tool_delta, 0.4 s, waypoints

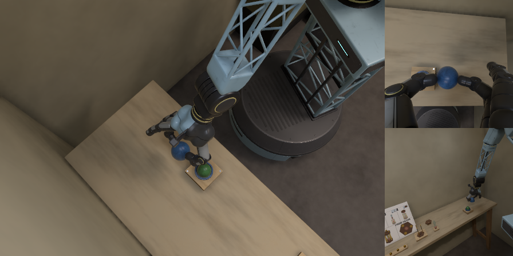R -40 938 235, -34 90 -26, -70 -5 72, 41, tips 0 -36 158, 30 95 176, 0 28 161, -30 95 176. Camera 1909, 0 95 30, 100 0 0

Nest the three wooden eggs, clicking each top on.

R445419485504500493485t500504498i500500500m500493497r500500500
